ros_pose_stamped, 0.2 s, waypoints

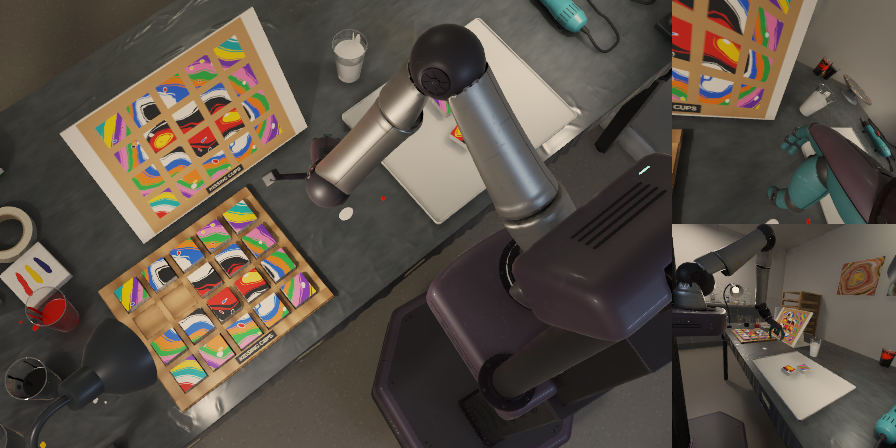R 470 187 73, 1 1 -100, 86 -52 0, 57, tips 14 14 124, 21 86 125, 4 86 125, -10 43 56, -22 42 51. Base. Camera -64 463 1448, 29 -17 -94, -51 -86 0
pose: {position: {x: 0.4695, y: 0.1868, z: 0.0731}, orientation: {x: -0.871, y: -0.492, z: -0.005, w: 0.002}}
gripper: {position: 0.0565}
thumb: {thumb_x: 0.0136, thumb_y: 0.0143, thumb_z: 0.1240}
index: {index_x: 0.0213, index_y: 0.0859, index_z: 0.1252}
middle: {middle_x: 0.0042, middle_y: 0.0858, middle_z: 0.1250}
ring: {ring_x: -0.0100, ring_y: 0.0432, ring_z: 0.0557}
little: {little_x: -0.0218, little_y: 0.0418, little_z: 0.0505}
base: {forward: 0.0000, left: 0.0000, turn_left: 0.000}

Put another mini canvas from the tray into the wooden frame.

pose: {position: {x: 0.4673, y: 0.1150, z: 0.0735}, orientation: {x: -0.897, y: -0.442, z: -0.001, w: -0.001}}
gripper: {position: 0.0563}
thumb: {thumb_x: 0.0135, thumb_y: 0.0146, thumb_z: 0.1240}
index: {index_x: 0.0213, index_y: 0.0858, index_z: 0.1253}
middle: {middle_x: 0.0048, middle_y: 0.0857, middle_z: 0.1250}
ring: {ring_x: -0.0103, ring_y: 0.0426, ring_z: 0.0560}
little: {little_x: -0.0213, little_y: 0.0414, little_z: 0.0514}
